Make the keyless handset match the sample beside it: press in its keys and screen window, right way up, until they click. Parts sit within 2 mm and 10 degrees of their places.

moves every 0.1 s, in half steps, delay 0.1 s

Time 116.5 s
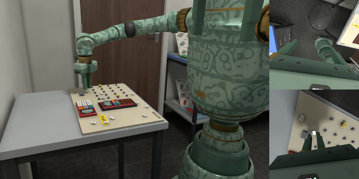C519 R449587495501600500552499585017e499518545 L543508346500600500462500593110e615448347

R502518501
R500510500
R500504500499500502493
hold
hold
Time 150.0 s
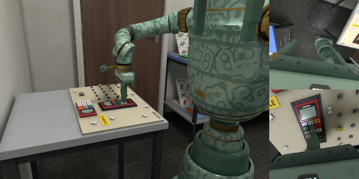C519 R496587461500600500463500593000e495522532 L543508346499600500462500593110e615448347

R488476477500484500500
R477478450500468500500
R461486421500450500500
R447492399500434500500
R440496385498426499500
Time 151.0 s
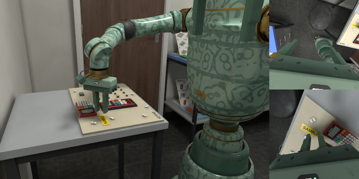C519 R475585421501600501404501528024e498515485 L543508346500600500462500593110e615448347

R486506474497482501500
hold
hold
hold
hold
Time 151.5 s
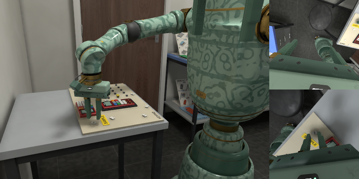C519 R472586416501600500401501517024e500515480 L543508346500600500462500593110e615448347

R497510501
R497520501
R500522500
R500518500
R500510500
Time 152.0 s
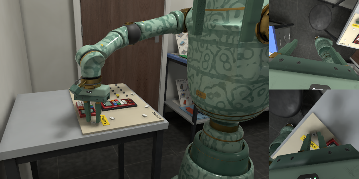C519 R472590416501600500401501517024e501518479 L543508346500600500462500593110e615448347

R500504500499500502491
hold
hold
R502498501500500500497
R502494501
R502478501
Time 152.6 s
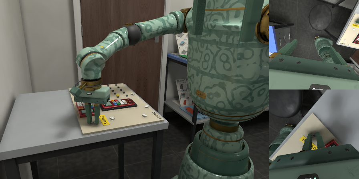C519 R472591415500600500401500517017e501518479 L543508346500600500462500593110e615448347

R503462503500502500500
R508466521500512500500
R518480543501526498500
R531488571501540498500
R541490589500550500500
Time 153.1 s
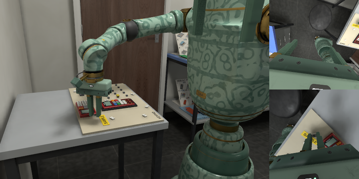C519 R474584421501600500404501529017e495514491 L543508346500600500462500593110e615448347

R545494600500558500500
R548498603501560498500
R547500605501562498500
R547504605501560498500
R545508600501558498500
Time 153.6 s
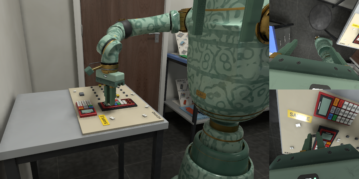C519 R486583447500600499431500573017e492515521 L543508346500600500462500593110e615448347

R540510591501552498500
R530510569501542498500
R522510548503528499500
R511506525503514499500
R505502509
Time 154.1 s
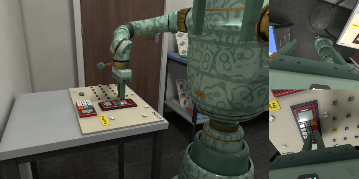C519 R494585465500600500462500592017e495518536 L543508346500600500462500593110e616448347

hold
hold
hold
R500502500
R500506500
R502506501
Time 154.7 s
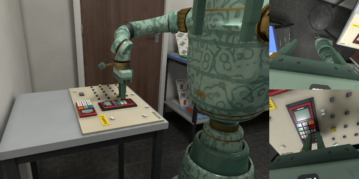C519 R494586465500600500462500593017e495519536 L543508346500600500462500593110e615448347

R502506501
hold
R500502500500500500505
hold
hold
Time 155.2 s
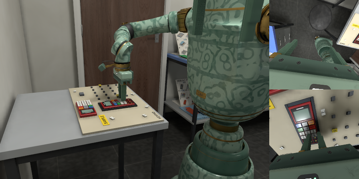C519 R495587465500600500462500593022e495519536 L543508346500600500462500593110e615448347

R502492501
R501486503500500500479
R501488503
hold
hold
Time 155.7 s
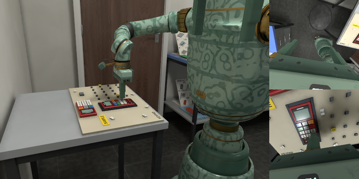C519 R495585465500600500462500593000e495518536 L543508346500600500462500593110e615448347

R501500498
R501508498
R500518500
R499522502
R501522503
hold
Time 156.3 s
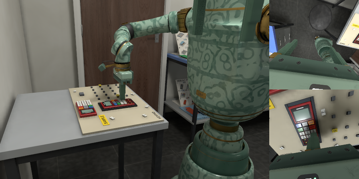C519 R495587465500600500462500593000e496519536 L543508346499600500462500593110e615448347

R501522503
hold
hold
R499502502
R494484504501500498517
R458474510500498500500
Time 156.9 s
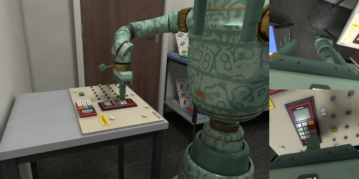C519 R495587465500600500462500593000e495519536 L543508346500600500462500593110e615448347

R425476516500496500500
R413496517500494500500
R425514516
R456514511500496500500
R485506504
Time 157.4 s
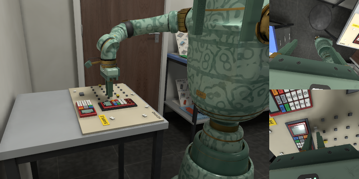C519 R477586469501600500459500591017e495516537 L543508346500600500462500593110e616448347

R498498499499500502500
R500498500
hold
R502500501
hold
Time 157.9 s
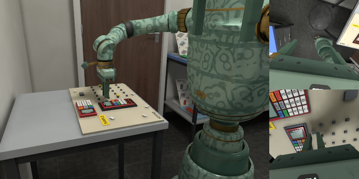C519 R476586469500600500459500591017e495516537 L543508346500600500462500593110e615448347

hold
R500510500
R500520500500498500500
R500522500
R502518501
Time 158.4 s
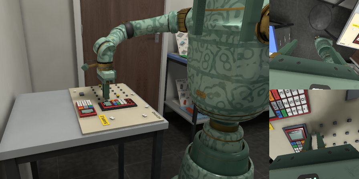C519 R476589469501600500458500591017e495518537 L543508346500600500462500593110e615448347

R502512501
R500504500500500500493
R500500500
hold
R502500501500500500497
R499496502
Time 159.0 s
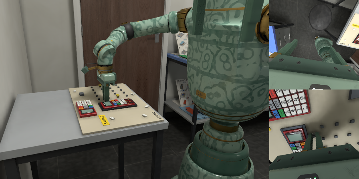C519 R476591469501600500458500591011e495519536 L543508346500600500462500593110e615448347

R500478500
R503462499500504500500
R513466495500518500500
R524480491500540500500
R535488485500564500500
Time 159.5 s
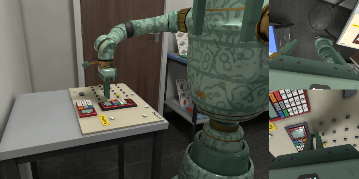C519 R478585468501600500471500596011e495517537 L543508346500600500462500593110e615448347

R546490481500582500500
R552492478500592500500
R553496476500594500500
R553500476500596500500
R554504478500596500500
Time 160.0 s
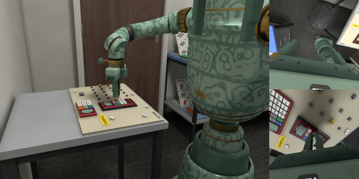C519 R491583462500600500548500588011e496523534 L543508346500600500462500593110e615448347

R551508479500592500500
R547510480501584498500
R536510483501564498500
R525508489500542500500
R512504497500522500500
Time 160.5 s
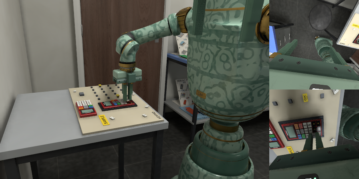C519 R501585458500600500591500541011e498531530 L543508346500600500462500593110e615448347

hold
hold
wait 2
R500502500
R498504499
R500506500
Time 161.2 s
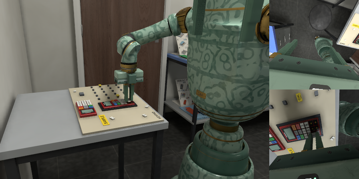C519 R501586458501600500593499538011e498532529 L543508346500600500462500593110e615448347

R500504500
R502504501
R502502501499500502505
hold
R500500500
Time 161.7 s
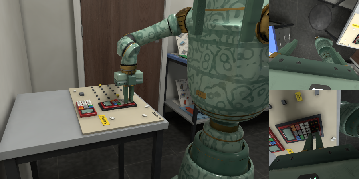C519 R501587458500600500593500538016e498533530 L543508346500600500462500593110e615448347

hold
R500498500
R502492501
R502486501500500500484
R500488500
hold
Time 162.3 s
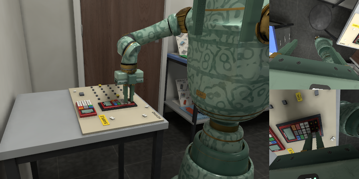C519 R501585458500600500593500538000e498532529 L543508346500600500462500593110e615448347

hold
hold
R502508501
R502518501
R500522500e503504499
R500522500e500498500
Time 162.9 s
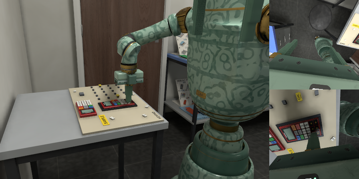C519 R501587458500600500593500538000e498532529 L543508346500600500462500593110e615448347

hold
hold
hold
hold
R500502500
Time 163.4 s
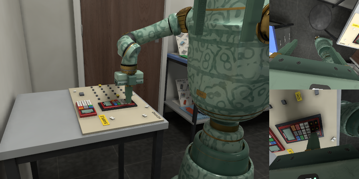C519 R501587457500600500593500538000e498531529 L543508346499600500462500593110e615448347

R502484505501498498519
R504476526500488500500
R507478552500476500500
R511488582500462500500
R513494602500454500500
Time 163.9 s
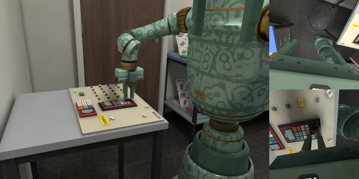C519 R502584464500600500588500548019e499527539 L543508346499600500462500593110e616448347

R514502610500450500500
R513510602501452498500
R511514582501462498500
R506512555501476498500
R503508528500488500500
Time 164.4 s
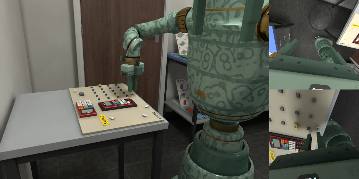C519 R506585489500600500562500578019e509521561 L543508346500600500462500593110e616448347

hold
R502500501
hold
hold
R500510500
R500518500
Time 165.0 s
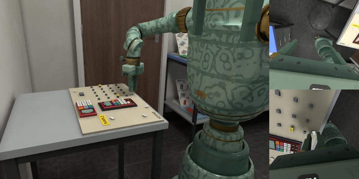C519 R506586491500600500560500580019e509521562 L543508346500600500462500593110e615448347

R500520500
R500516500
R500510500
R500504500500500500491
hold
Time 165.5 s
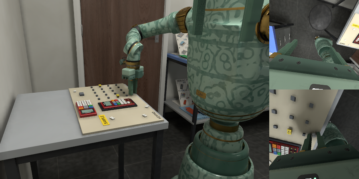C519 R506590491500600500560500580019e510522562 L543508346500600500462500593110e615448347

R502500501
R502500501500500500497
R502496501
R500480500
R501462498500496500500
R500466491500478500500
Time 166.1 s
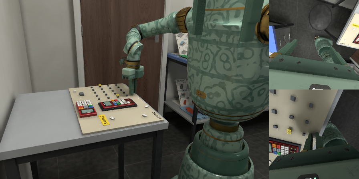C519 R506588491500600500560500580011e509521562 L543508346500600500462500593110e615448347

R497480483500456500500
R495490472502428501500
R492492464502408501500
R492492459500398500500
R492494459500394500500e471478458
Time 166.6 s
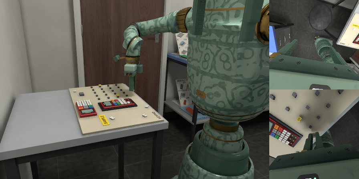C519 R504583485500600500507500600011e503518555 L543508346500600500462500593110e615448347

R492496459500392500500
R490498458500392500500
R491498456500392500500
R493500457500390500500
R492502459500390500500
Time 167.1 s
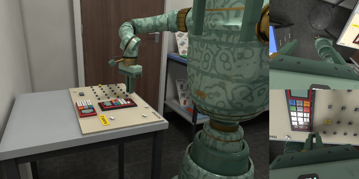C519 R502583474500600501422500562011e497513543 L543508346500600500462500593110e615448347

R492504459500394500500
R493506462500398500500
R494508464498406499500
R495506473498428499500
R498506481500452500500
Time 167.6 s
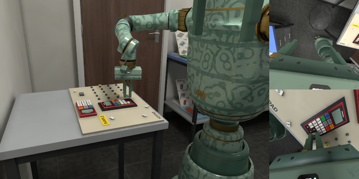C519 R500585464500600500403500477011e493509532 L543508346500600500462500593110e615448347

R500502491500476500500
hold
hold
R500500500500500500500
R500500500
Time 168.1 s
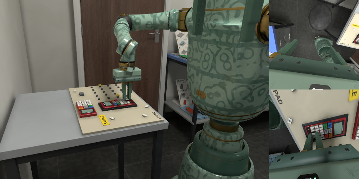C519 R500585462500600500407500463011e493509531 L543508346500600500462500593110e615448347

hold
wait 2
R502502501
R504506500
R503506499501498498500
R502506501
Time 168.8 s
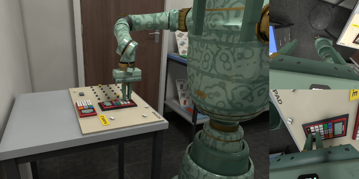C519 R500586462501600500407501462011e493509530 L543508346500600500462500593110e615448347

R502504501500500500500
R502502501500500500505
R500500500500500500500
hold
hold
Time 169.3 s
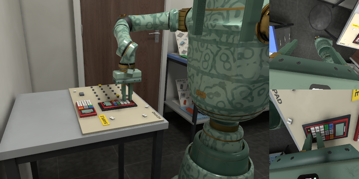C519 R500587462501600500408501462016e493510530 L543508346500600500462500593110e615448347

hold
R502492501
R502486501499500502484
R499488502
R499494502500500500500
hold
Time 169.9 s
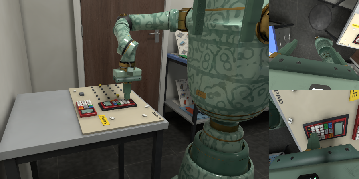C519 R500585462501600500408501462000e493509531 L543508346500600500462500593110e615448347

R500500500
R503508499
R502518501
R500524500
R500522500
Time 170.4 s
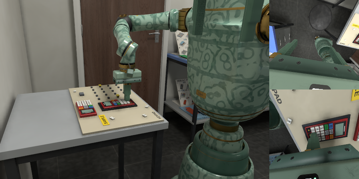C519 R500587462501600500408501462000e493510530 L543508346499600500462500593110e615448347

R500524500
hold
R499522502
hold
R499518502
R499502502
R504484500500504500519
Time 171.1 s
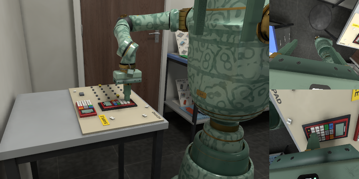C519 R500587462500600500408500462000e493510530 L543508346499600500462500593110e615448347

R524474491500526500500
R551476484500552500500
R578492474500578500500
R591504469500592500500
R579510472500582500500
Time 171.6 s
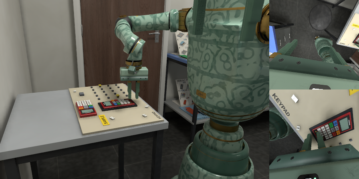C519 R512584458501600500400501503019e492514524 L543508346500600500462500593110e616448347

R555514481500558500500
R528510491500530500500
hold
R502500501
R502500501500500500500
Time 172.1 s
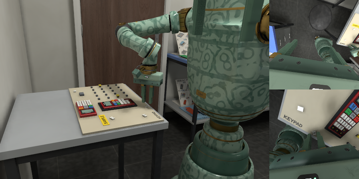C519 R521586454501600500407501538019e493519520 L543508346500600500462500593110e615448347

hold
R500500500
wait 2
R500510500
R500520500
R500522500
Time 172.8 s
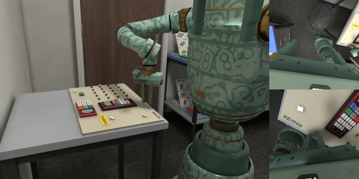C519 R521587454501600500407501538019e493520519 L543508346500600500462500593110e615448347

R499518502
R499510502
R500504500500500500491
hold
R502500501
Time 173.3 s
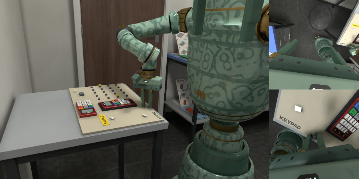C519 R521590454501600500407501538011e493522519 L543508346500600500462500593110e615448347

R502500501499500502497
R502496501
R502478501500500500500
R497462503500496500500
R474462514500476500500
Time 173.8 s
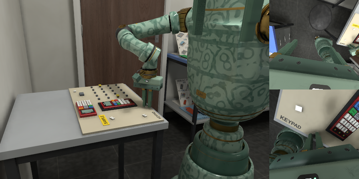C519 R521588454500600500407500538011e493519520 L543508346500600500462500593110e615448347

R446474528500450500500
R417488543501422498500
R402498552501408498500
R416506545500420500500
R442512531500442500500
